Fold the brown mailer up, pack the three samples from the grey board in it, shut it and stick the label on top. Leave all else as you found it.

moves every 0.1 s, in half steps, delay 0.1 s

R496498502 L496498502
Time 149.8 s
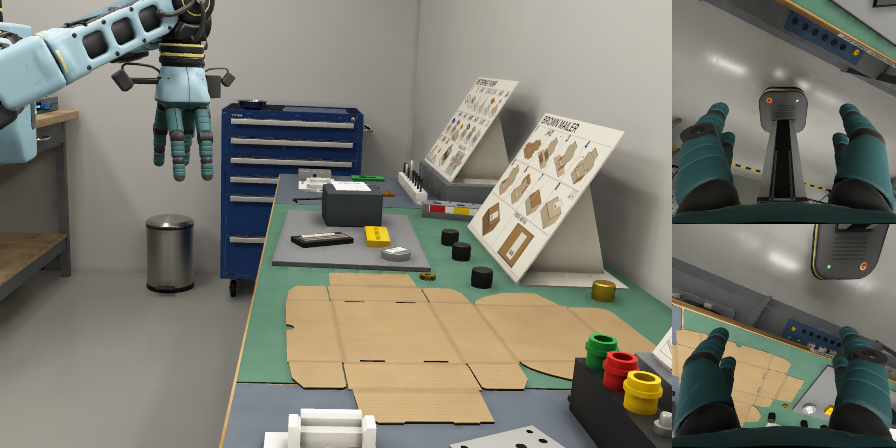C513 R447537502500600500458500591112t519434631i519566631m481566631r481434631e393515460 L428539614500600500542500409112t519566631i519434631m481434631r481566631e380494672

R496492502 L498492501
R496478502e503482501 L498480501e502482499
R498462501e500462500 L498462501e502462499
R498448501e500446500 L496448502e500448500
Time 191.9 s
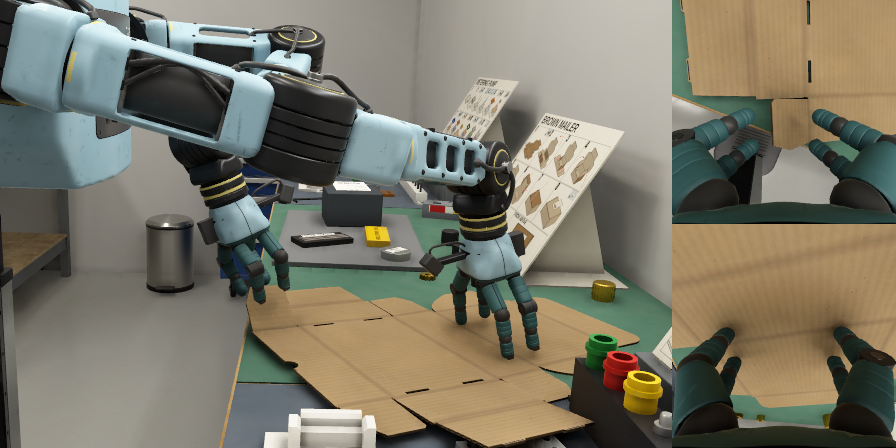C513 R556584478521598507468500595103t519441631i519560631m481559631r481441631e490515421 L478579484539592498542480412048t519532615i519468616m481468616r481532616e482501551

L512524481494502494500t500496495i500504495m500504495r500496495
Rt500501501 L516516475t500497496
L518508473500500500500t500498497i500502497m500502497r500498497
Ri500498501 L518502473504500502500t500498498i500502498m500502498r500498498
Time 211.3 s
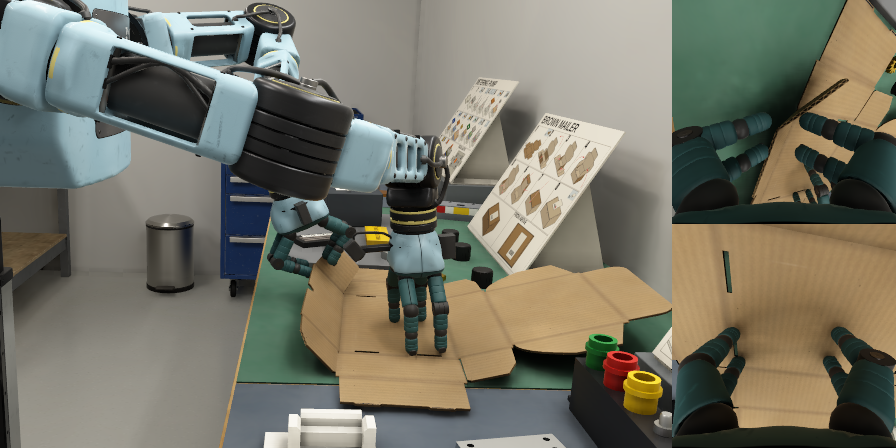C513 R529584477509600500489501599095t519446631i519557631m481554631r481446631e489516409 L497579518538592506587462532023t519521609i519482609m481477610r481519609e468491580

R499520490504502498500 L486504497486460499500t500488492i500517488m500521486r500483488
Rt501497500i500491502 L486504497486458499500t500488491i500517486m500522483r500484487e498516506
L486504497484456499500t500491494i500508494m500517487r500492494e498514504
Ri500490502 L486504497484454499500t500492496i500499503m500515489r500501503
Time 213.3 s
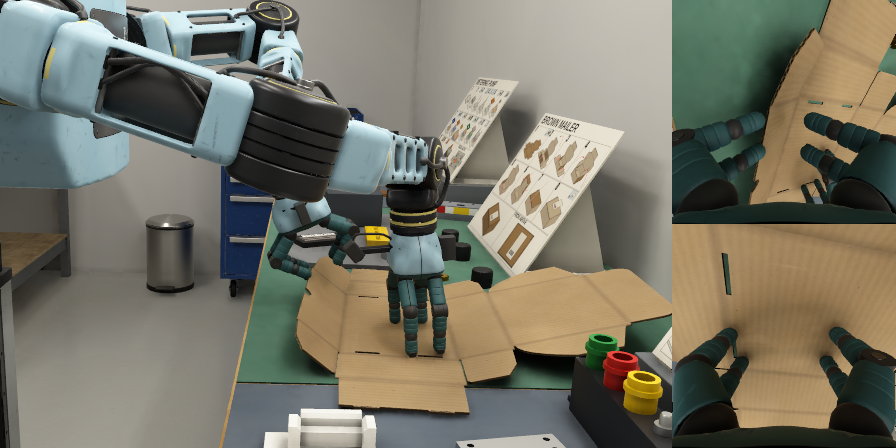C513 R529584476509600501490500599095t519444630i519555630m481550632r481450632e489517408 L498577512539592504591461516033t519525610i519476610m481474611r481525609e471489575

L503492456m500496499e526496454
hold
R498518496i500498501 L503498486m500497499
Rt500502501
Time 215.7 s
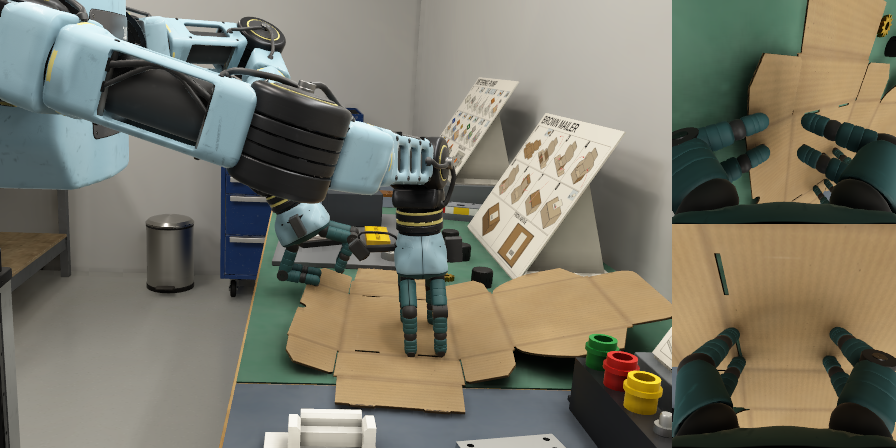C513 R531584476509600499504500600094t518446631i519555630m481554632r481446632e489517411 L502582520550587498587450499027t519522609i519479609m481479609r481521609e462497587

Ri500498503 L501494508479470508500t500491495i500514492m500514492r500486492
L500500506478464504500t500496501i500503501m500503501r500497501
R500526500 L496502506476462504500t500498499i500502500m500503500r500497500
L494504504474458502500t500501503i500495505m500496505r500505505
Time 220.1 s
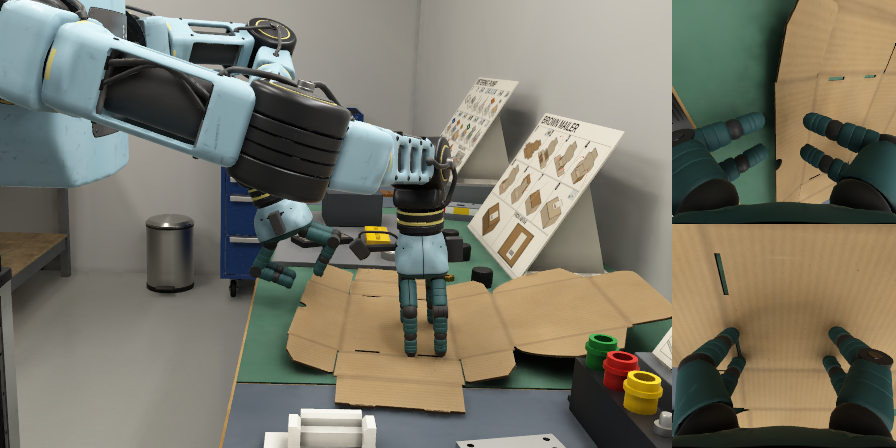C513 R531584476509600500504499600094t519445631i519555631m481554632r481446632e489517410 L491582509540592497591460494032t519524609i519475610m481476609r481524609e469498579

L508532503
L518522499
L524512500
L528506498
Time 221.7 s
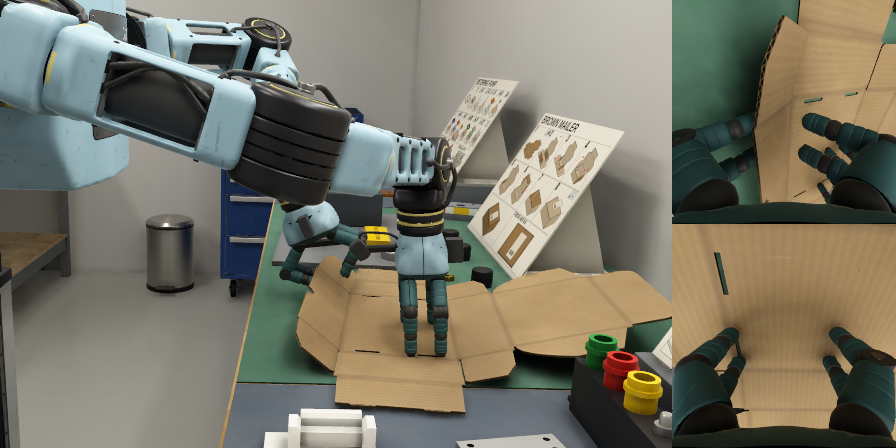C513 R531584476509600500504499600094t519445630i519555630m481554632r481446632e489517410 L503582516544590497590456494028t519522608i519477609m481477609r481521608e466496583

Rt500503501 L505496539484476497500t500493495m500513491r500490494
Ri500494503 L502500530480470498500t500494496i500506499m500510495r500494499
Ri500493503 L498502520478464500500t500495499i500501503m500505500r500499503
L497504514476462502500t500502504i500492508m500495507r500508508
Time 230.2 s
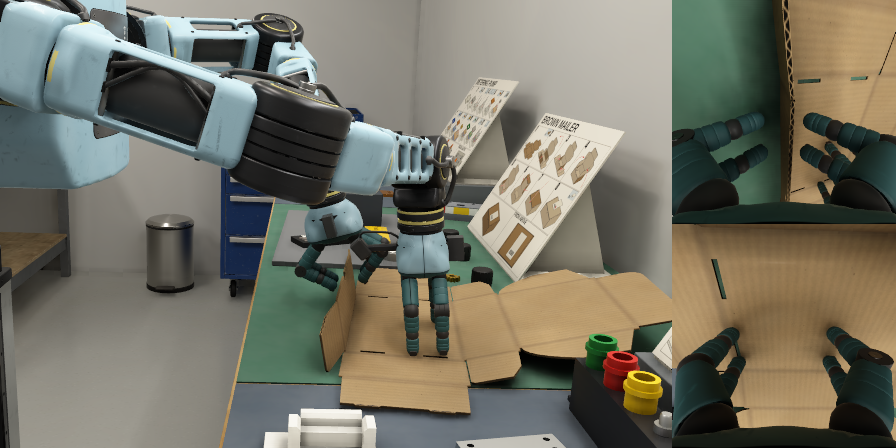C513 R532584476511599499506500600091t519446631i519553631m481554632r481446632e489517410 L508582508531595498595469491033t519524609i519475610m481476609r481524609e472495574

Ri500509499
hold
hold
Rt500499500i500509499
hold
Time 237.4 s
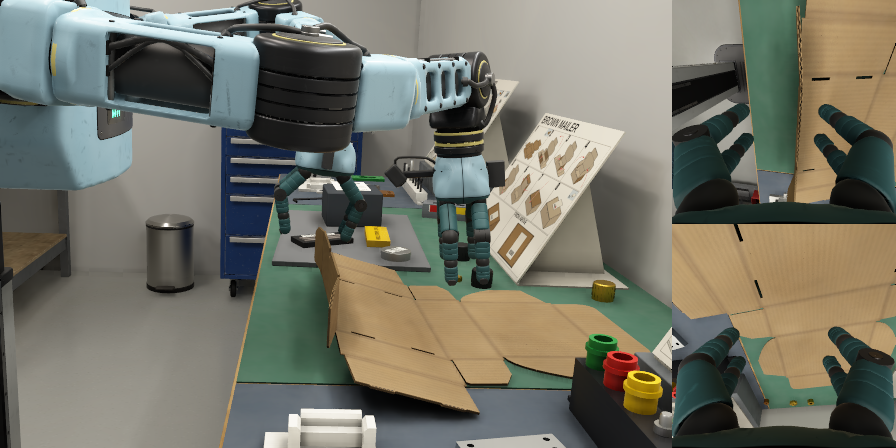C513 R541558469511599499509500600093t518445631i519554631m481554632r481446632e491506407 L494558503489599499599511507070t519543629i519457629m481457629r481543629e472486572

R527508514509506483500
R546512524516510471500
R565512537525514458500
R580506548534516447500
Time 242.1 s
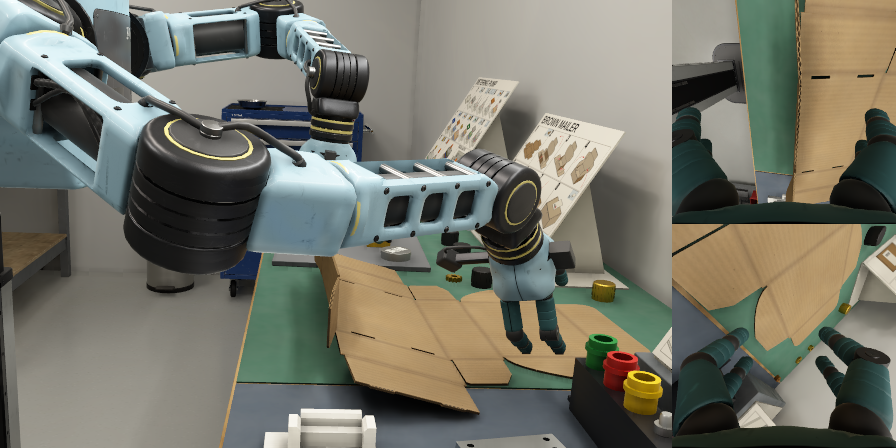C513 R563569451544572553519434573069t518458631i519543631m481544631r481456631e474523380 L495560501490599499599510508112t519585619i519414619m481414619r481586619e473487571

R511534507t500506499i500491499r500509499 L515534487500498498500t500489506i500515508m500515508r500485508
R510530507t500502500i500498500m500498500r500502500 L511536489500498496500t500493505i500508506m500508506r500492506
R510530505t500507499i500490498m500490498r500510498 L509536493t500490507i500512508m500512508r500488508
R508522505t500517497i500476494m500475494r500524494 L504538494t500490506i500510505m500510505r500490505
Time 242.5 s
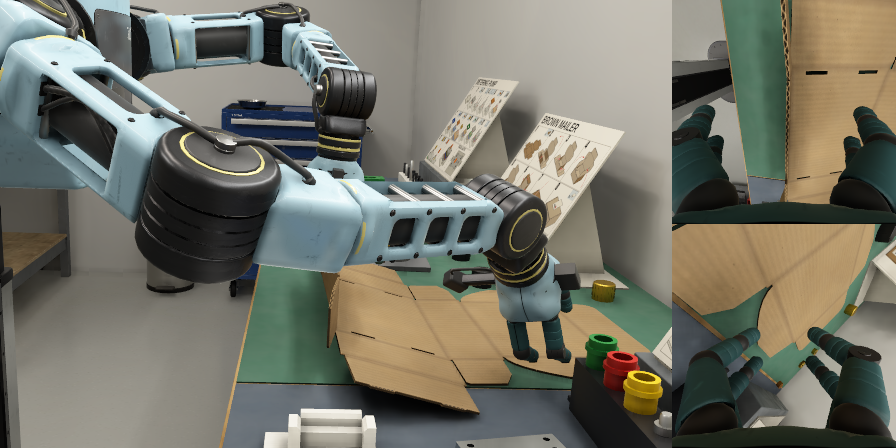C513 R565574453545572554518434573048t518468630i519532631m481533631r481467631e475526383 L498566499490600499599510508112t519576625i519425626m481425626r481574626e476490568

Rt500500501i500500501m500499500r500501500 L502538498498500496500t500488505i500512504m500512504r500488504
Rr500493502 L500538500t500491502i500508502m500508502r500492502
L498538502500500496500t500483504i500526505m500526505r500474505
Rt500496500r500494501 L496542502t500496500i500504501m500504501r500496501
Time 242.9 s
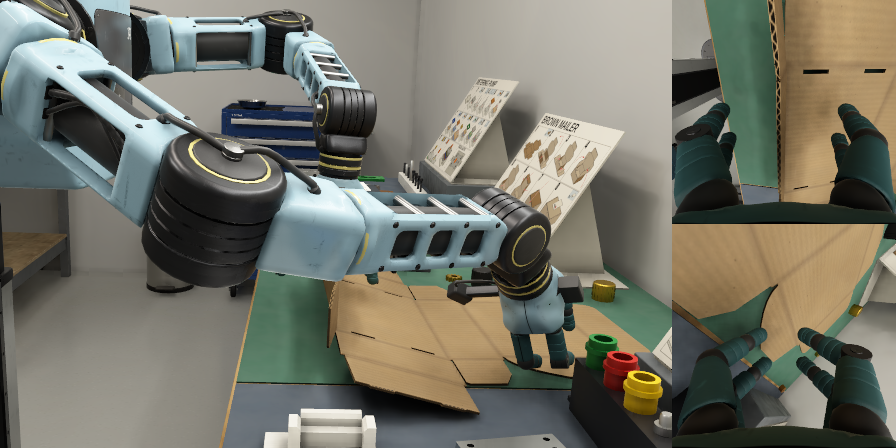C513 R566577453545572553518434573036t518473631i519525630m481525630r481475630e476527385 L499572498492600499599508509110t519563631i519437631m481437631r481563631e476493567

L498544500t500488502i500520502m500520502r500480502
L498546500t500504498i500493497m500493497r500507497
L498542500
R497498512502498498500 L498538502
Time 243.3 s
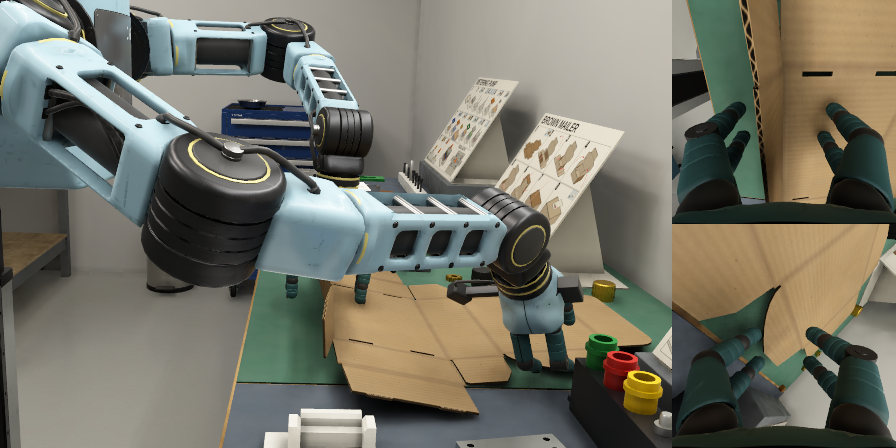C513 R566577453545572553518434573046t518469631i519531632m481530631r481469631e476527385 L499580498493600500599507509089t519554632i519449633m481449633r481551633e477497565

R496498526506494496500t500502500i500498499m500498500r500502500 L496532502
R495498540508494495500t500504499i500493498m500495499r500506499 L498522502
R497498544510492495500t500502500i500499500m500499500r500502500 Li500499500
R493494536507486489500 Lm500499500r500501500
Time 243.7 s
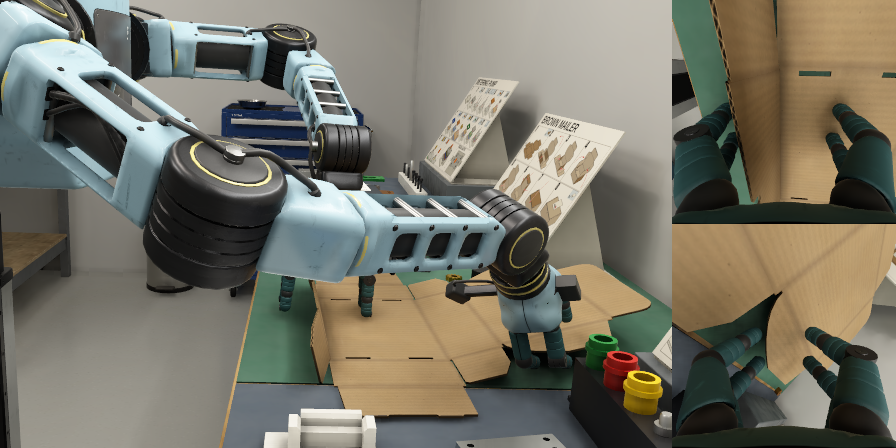C513 R566577457545569557515432572040t518471631i519527630m481528631r481471631e476528387 L499584498494600499599506509101t519559631i519442631m481442631r481558631e478499565

R490488521503476482500 L500510502
R485480507500468474500i500501500
R482476501500462472500t500502500i500498500m500498500r500500501 Lr500501501
R480476500500462470500t500504499i500493499m500494499r500507499 Lt500500501
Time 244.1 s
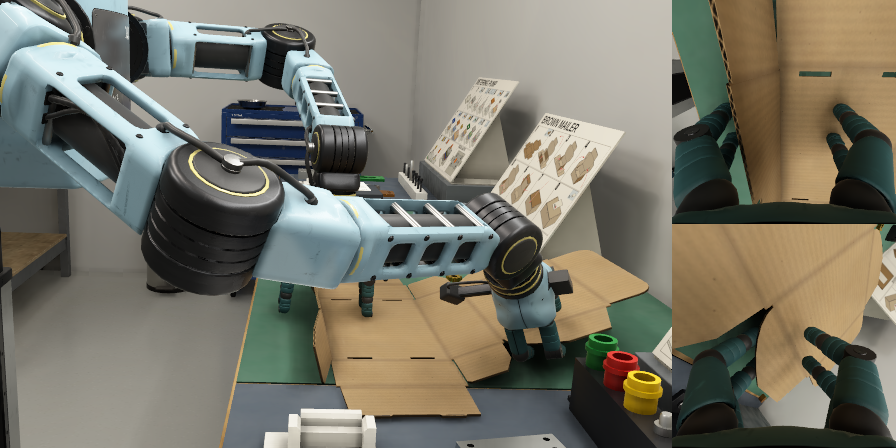C513 R564575460544564564499430571042t518471631i519529631m481529631r481470631e475530386 L499584498496600500600504509102t519559631i519441631m481441631r481559631e478499565

R480476500500462470500t500509498i500485496m500486497r500516496 Lr500501501
R480476500498462470500t500511497i500481494m500482495r500521494
R480476500500462470500t500506499i500490497m500490498r500513497
R478476500501462468500t500505500i500496500m500495500 Lt500498500
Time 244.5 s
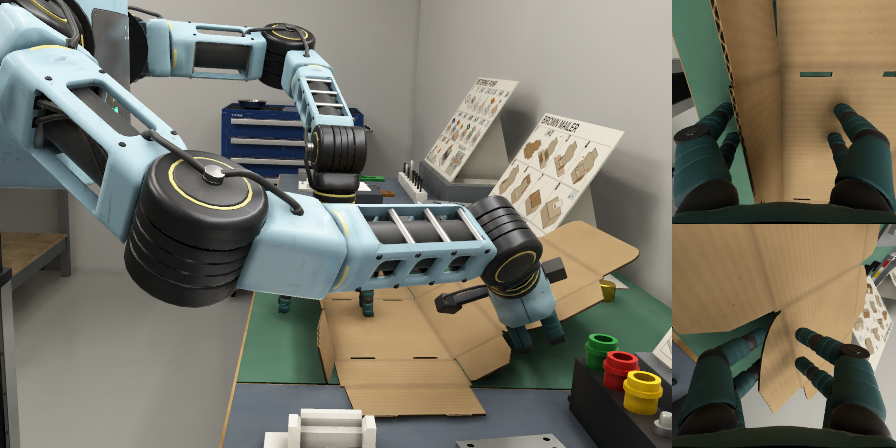C513 R561571460539557572473432568017t518480629i519514627m481515628r481483628e472531384 L499584498496600500600504509103t519560631i519441631m481441631r481560631e478499565

R478478498502462468500t500502500m500500501r500500501 Lr500499500
R478476498502462468500t500501500
R478478498502462468500t500499499i500501499m500501499r500499499
R478476498501462468500t500498499i500502499m500503499r500498499 Lt500498501r500499501
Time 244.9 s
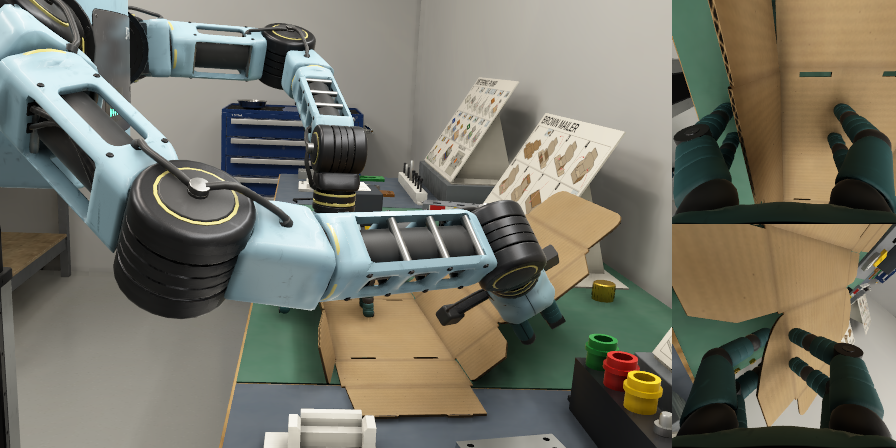C513 R558568460533550580448438559016t518481629i519512628m481513628r481484629e471533383 L499584498496600499600504509102t519560631i519441631m481441631r481560631e478499565

R476476498501462468500t500501499i500500499m500500499r500501499
R476474500501464468500 Lr500498501
R476474500501464468500t500498502i500505503m500504503r500497502
R474472502501464468500t500501501i500500502m500500502r500502501 Lt499497501
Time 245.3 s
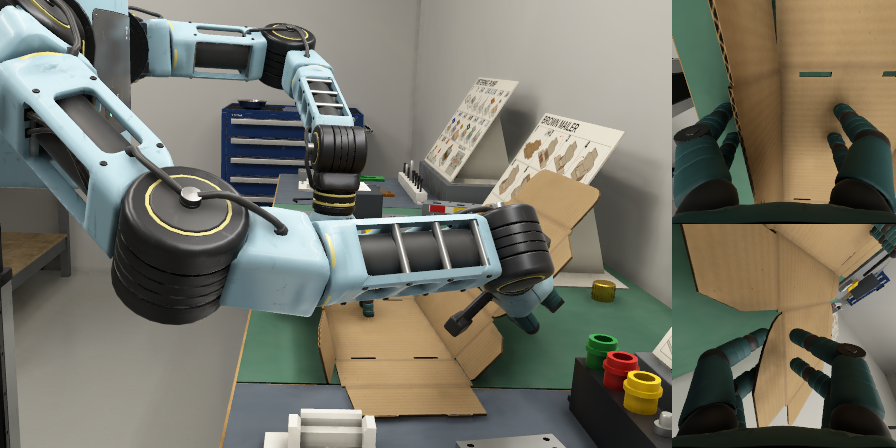C513 R554564460524544586427449546018t519479629i519513627m481514627r481482628e470534383 L499584498496600500600504509102t519560631i519441631m481441631r481560631e478498565

R472470502501464468500t500506499i500494499m500493499r500509498
R470470504501464468500t500514495i500482492m500481492r500522491
R470470504499464468500t500516494i500479490m500479490r500524489
R468470503499462468500t500509497i500489495m500489495r500513495
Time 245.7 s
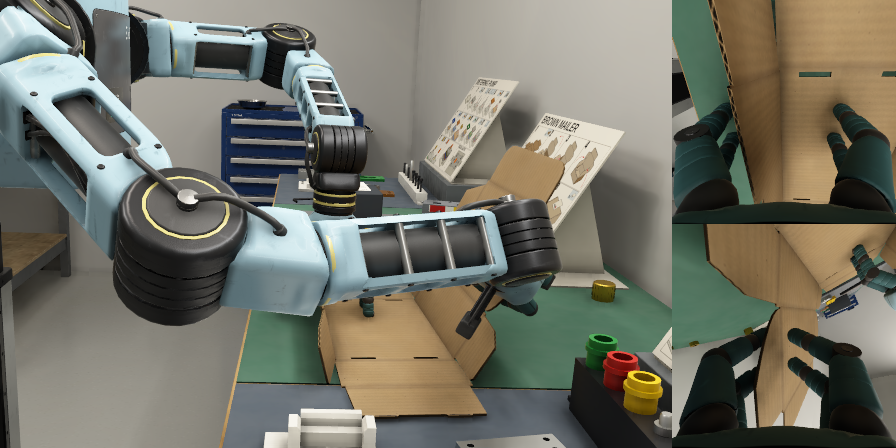C513 R550560460515541590414461532010t519483629i519508627m481509627r481487628e470534383 L499584498496600500600504509102t519559631i519441631m481441631r481560631e478498565

R468466503499462468500t500507498i500496500m500491497r500509497 Lr500498500
R466462503499462468500t500506499m500492498r500509498
R466460503499462468500t500507498i500495498m500491496r500511496 Lr500497501
R465456505498462470500t500510496i500490494m500487493r500515493
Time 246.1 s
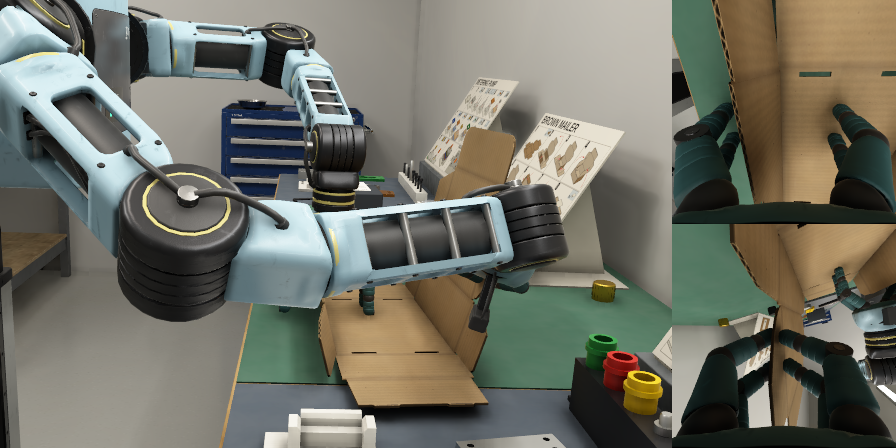C513 R544555460503540592403480511000t519487629i519502626m481505627r481491627e471533384 L499584498497600499600503509102t518559631i519441631m481441631r481561630e477498565

R465454505500462470500t500511495i500488493m500485492r500516492 Lt500497501
R473464506500472478500t500519490i500477483m500474482r500527483 Lr500495502
R484480503501482486500t500521488i500475480m500471478r500530479 Lr500494503
Rt500521488i500475480 Lr500493503
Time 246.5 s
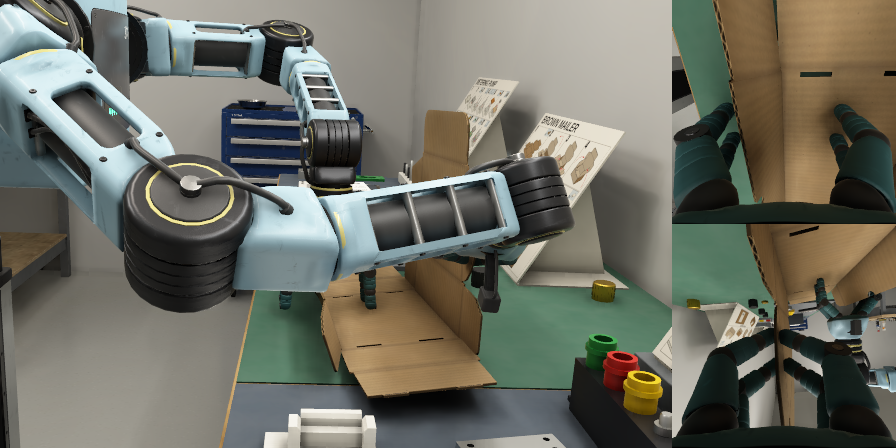C513 R539550461492541591400496493000t519488628i519501625m481504627r481492627e472532384 L499582499500600499599500510103t518560631i519441631m481441631r481562629e477497566

R498498500r500530479 Lt501495501r500492504
R500498500i500475479
Lr500492504
Lr500491504
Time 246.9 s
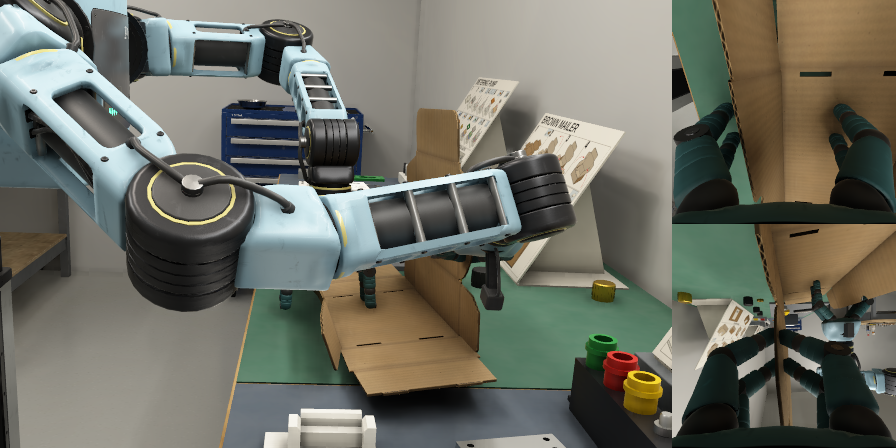C513 R538550461490541591400497491000t519488628i519501625m481504627r481492627e472532384 L499582499501600498599499510102t519559631i519441631m481441631r481561630e477497566

hold
hold
R502500500502500504500 L510512501503500514500i500502501m500502501r500493503
R504506498502500506500 L522502500503494514500t500488502i500519503m500519503r500479504
R506512496503500508500 L528500500t500475501i500539500m500539500r500460501
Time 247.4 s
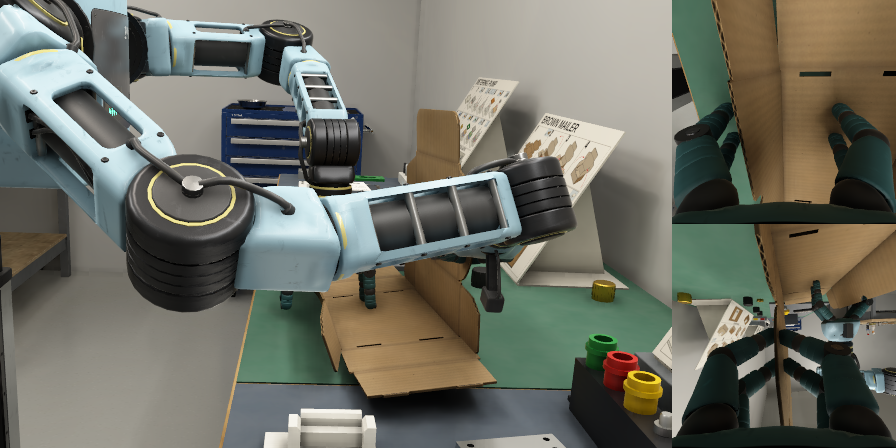C513 R539550460490540591400497491000t519488628i519501625m481504627r481492627e472532384 L500582499501600498599500511098t519557632i519442631m481442631r481559631e477497566

R508516495503500510500 L526502502t500464498i500555491m500555491r500444492
R506520496503500510500 L520506504503500510500t500470495i500544487m500545487r500450488
R502522496501500508500 L520504506t500485497i500525491m500525491r500470491
R502524496501500508500 L518500503500500500500t500502499i500500499m500502498r500499499
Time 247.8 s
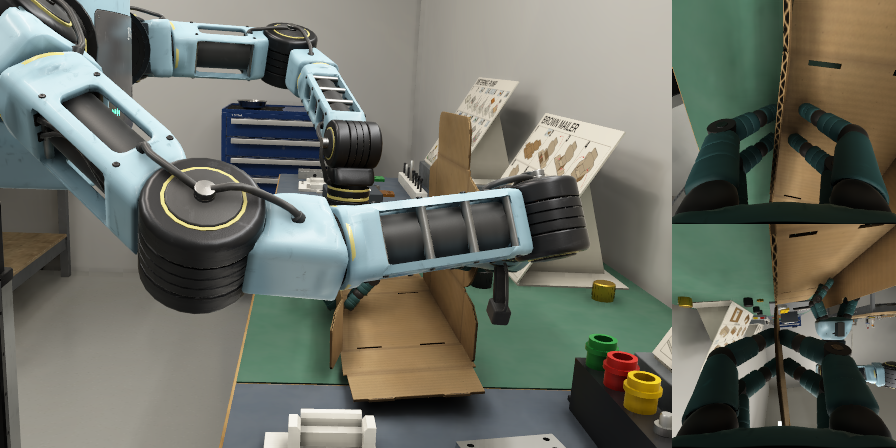C513 R541553459488537592401492490000t519488628i519501625m481504627r481492627e473533386 L505582499496600499599504513007t519519629i519495625m481491627r481506626e478498564

R502524496501500508500i500474478m500472477 L514500501500500496500t500505501i500487505m500491503r500511504
R500518498501500508500 L504502500501500490500t500517502i500469506m500474504r500530505
L496502500503500486500t500505501i500482504m500485503r500518504
L486502499501500484500t500508501i500483502m500482502r500517502
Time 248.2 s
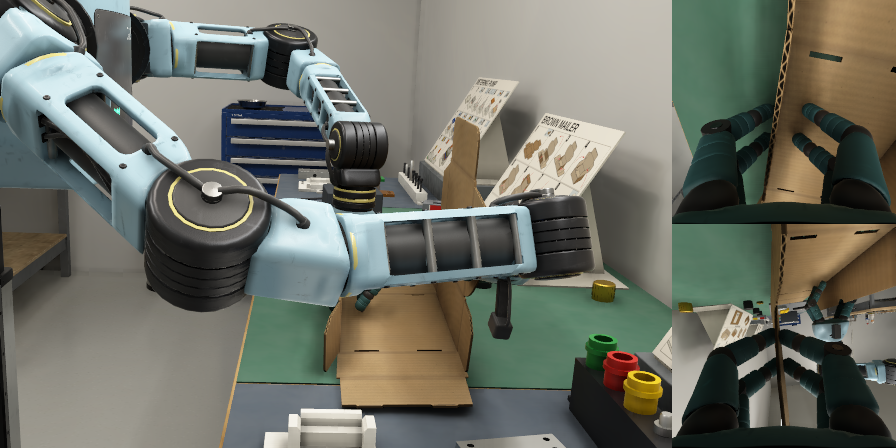C513 R541555459487535593401489490000t519488628i519501625m481504626r481492627e474533388 L506583499498600500599502513036t519530631i519477630m481475631r481523630e478498564

R496504500 L484500499501500484500t500499500i500496500m500496500r500503500
L482498499501500484500m500499500r500501500
L482496499501500486500t500495500i500504500m500505500r500496500
Rt500520490i500474477 L484498499501500486500m500505500r500496500e500486498
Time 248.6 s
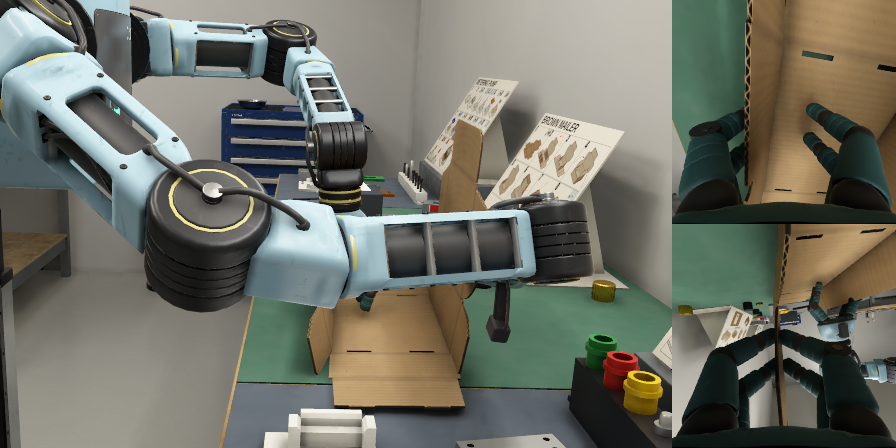C513 R541556459486535593401488490000t519488628i519501625m481504626r481491627e474533388 L504583499508600501599492513043t519530631i519470631m481469631r481530631e478497565

L484498499501500486500t500495500i500505500m500505500r500495500
L484498501503500486500t500495500i500505500m500506500r500495500
Ri500473476 L486498501503500488500t500495500i500505500m500506500r500495500
L486500501t500495500i500505500m500506500r500495500
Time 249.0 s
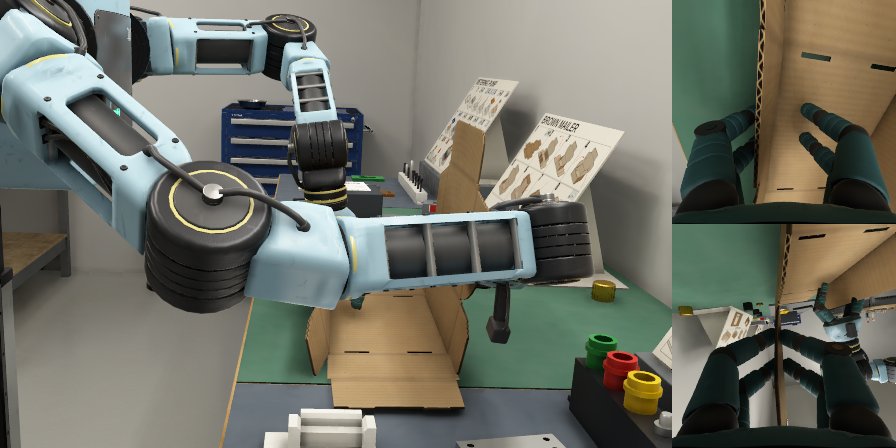C513 R541556459486535593401488490000t519489628i519501625m481504626r481491627e474533388 L502582498515599502598485513033t519524631i519475631m481474631r481525631e478495565

L488500499t500496499i500505499m500505499r500495499
L488500499500500498500t500487495i500519493m500520493r500480493
L488500499t500495500i500504500m500505500r500495500
L488500499i500502502m500498501r500498502
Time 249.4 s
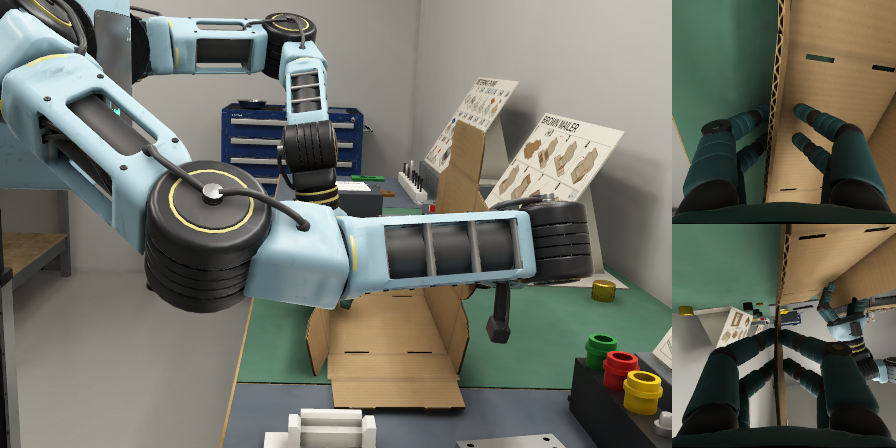C513 R541556459487535593401488490000t519489628i519501625m481504626r481491627e474533388 L501583498517598502598483513009t519513629i519488628m481486629r481512628e478494564

L490502499t500503502i500497502m500500501r500503502
Ri500473475r501530480 L492504501500500504500t500492497i500513495m500515494r500487495
L494506502499500508500t500484493i500524488m500527488r500475488
L494506502497500510500t500499500i500501500m500502500r500498500
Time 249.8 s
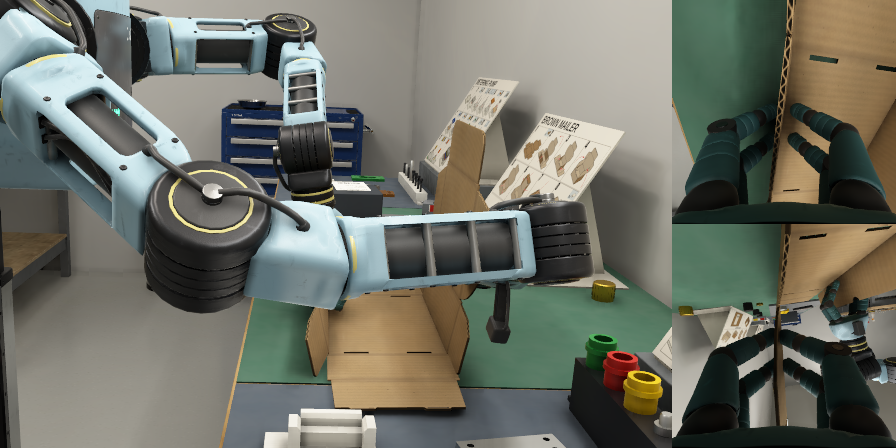C513 R541556459487535593401488490000t519489628i519501625m481504626r481491628e474533388 L499583498516599502598484513000t519509628i519494627m481490628r481505627e478495564

L494506500497500512500t500495498i500505498m500510496r500494498
L494506500497500510500t500485492i500520488m500525485r500479487
L496508500499500508500t500477486i500531477m500535474r500469476
L498506502500500506500
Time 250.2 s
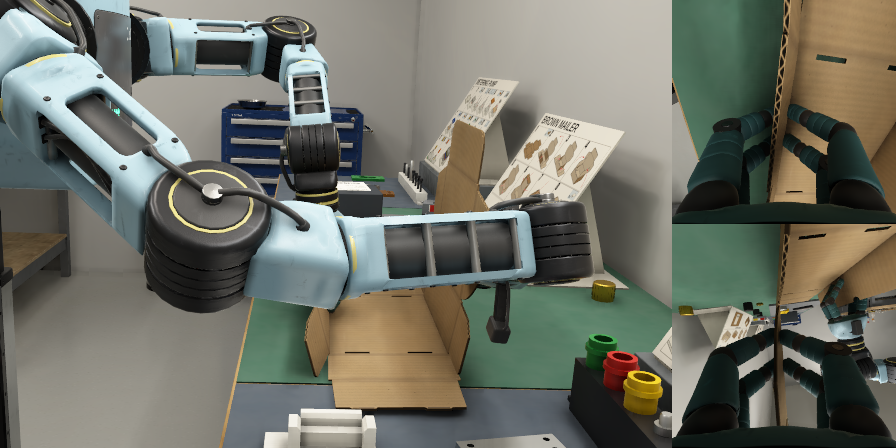C513 R541556459487535593401488490000t519489628i519501625m481504626r481491628e474533388 L499584498511599501599489513000t519509628i519495627m481491628r481504627e478496565

L498506502
L498506502500498506500r500472478
Rt499519490i501472474m501472478r501530480 L498508502
hold
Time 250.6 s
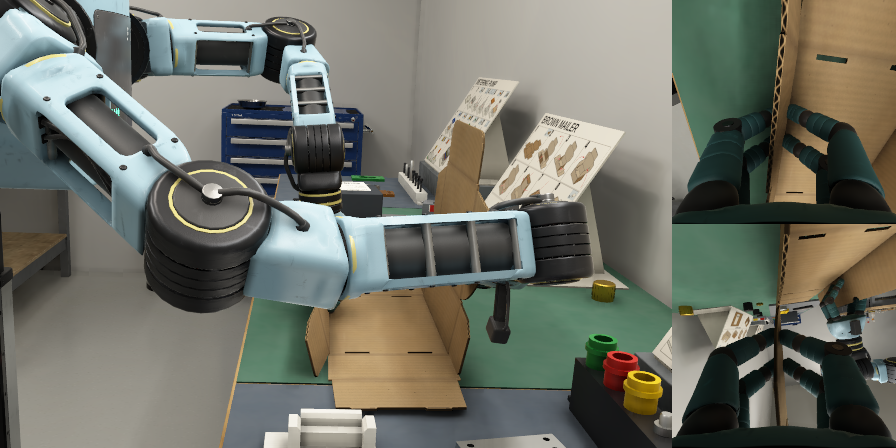C513 R541556459487535593401488490000t519489628i519501625m481504626r481491628e474533388 L499584498509600501599491513000t519508627i519495627m481492628r481504627e478496565

hold
hold
R485502509501492490500
R473506514502486480500
R459510515502486472500
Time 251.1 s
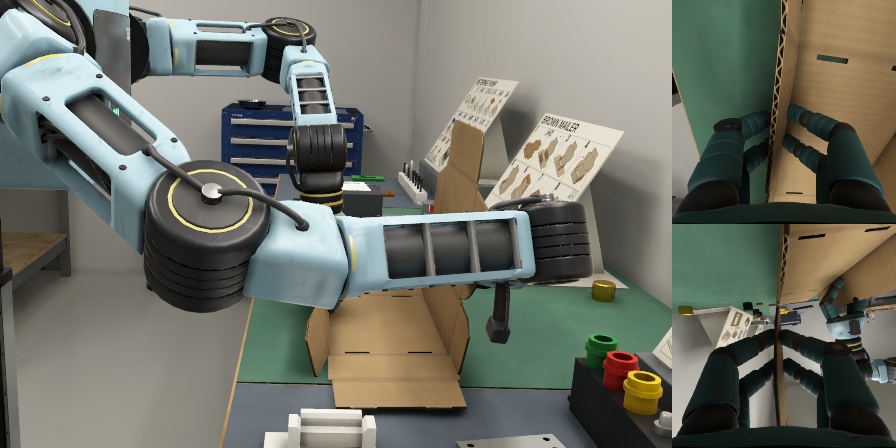C513 R541556459486535593401489490000t518488628i519501625m481504626r481491628e474533388 L499584498508600501599492513000t519508627i519495627m481492628r481504627e478496564

R449512512502490472500
R445516508502494474500
R444520504502496476500 Lt500480489r500471478
R444528504502496478500
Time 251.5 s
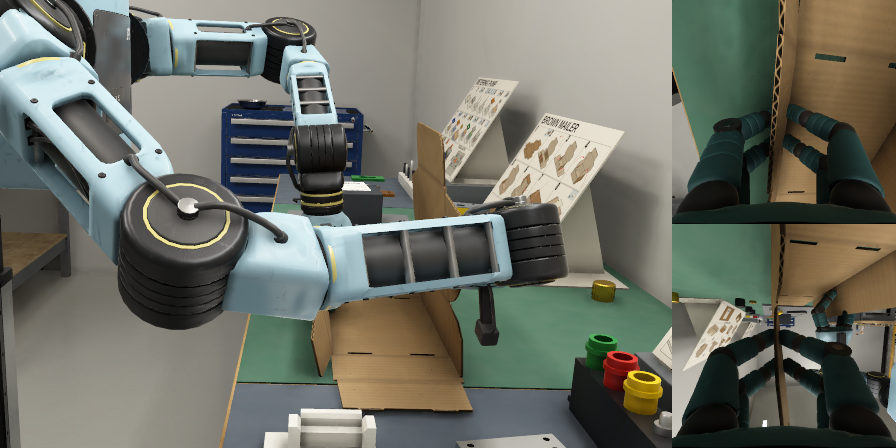C513 R534558460487536592401504484000t518488628i519500624m481504626r481492627e469536384 L499584498508600501599492513000t519508627i519495627m481492628r481504627e478496565

R448534502501498482500
R464532503499498488500t501521488i500477482m500472478r500531478
R480526504
hold
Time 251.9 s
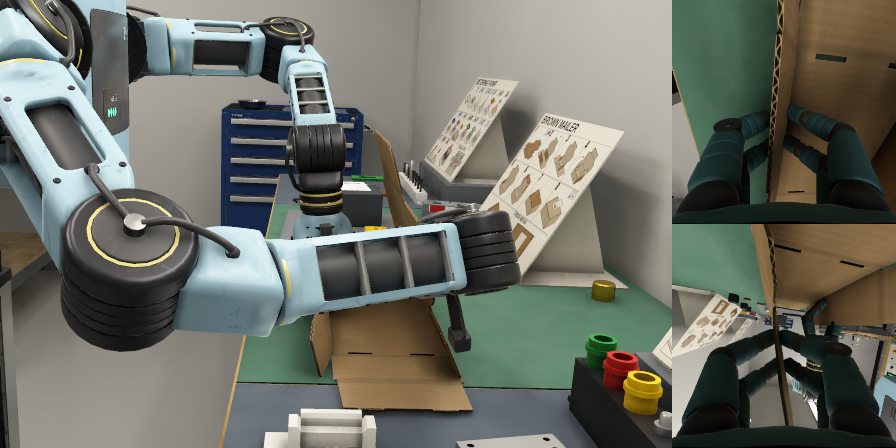C513 R526560459491536593403516484000t518488628i519500624m481505627r481493627e462538378 L499584498508600501599492514000t519508627i519495627m481492628r481504627e478496564

hold
hold
hold
R494524504500500500500
R486532503500502496500
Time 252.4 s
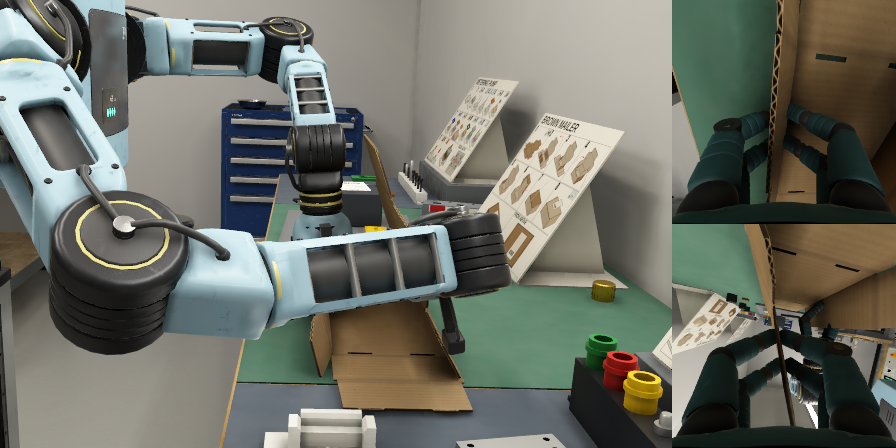C513 R525561459491537593403518483000t518488627i519501625m481506627r481494627e461538377 L499584498508600501599492514000t519508627i519495627m481492628r481504627e478496564

R482540503500502494500
R484544503498502494500
R490544503
R496540502498500498500
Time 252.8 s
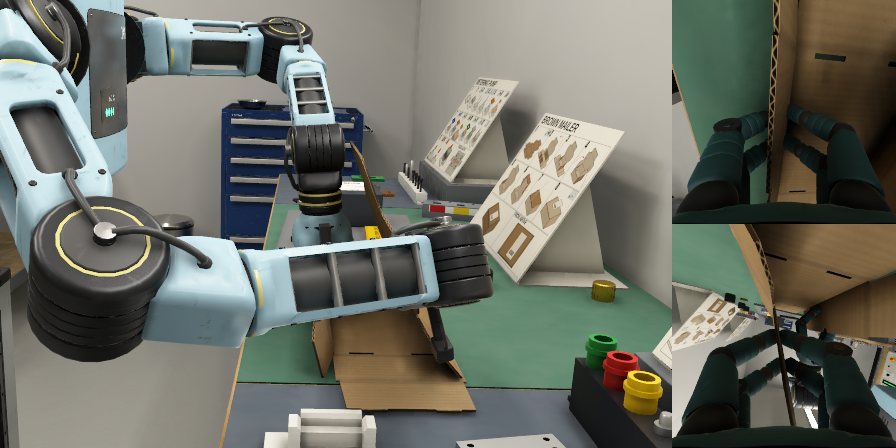C513 R522564459493536593404522484000t518489627i519501625m481507627r481494627e457540376 L499584498508600501599492514000t519508627i519495627m481492628r481505627e478496564

R500538502
R508530503
R524510504497500512500
R542488505496500520500
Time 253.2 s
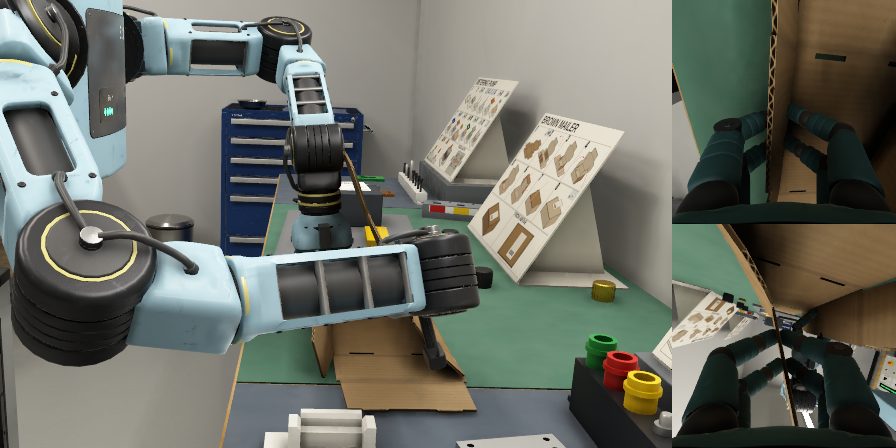C513 R520565459494536593404525484000t518489627i519502625m481507627r481494627e456540375 L499584498509600501599491514000t519508627i519495627m481493628r481505627e478497564

R560470507496502526500
R572458508496502526500
R574460506496502528500 Lt499481490i500530477r500469477
R578468506498500530500 L498508506500502502500
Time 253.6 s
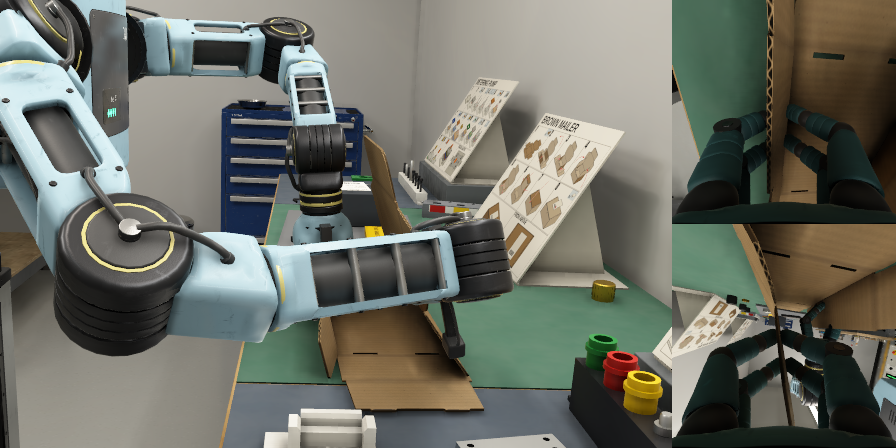C513 R529560460489536593402512484000t518489627i519502625m481507627r481494627e466537381 L499584497508600501599492514000t519508627i519495627m481493628r481505627e478496564

R580478506497500536500
R578486506497500542500i500474480r500529478
R572492506494502546500
R560498507495502544500r500530476
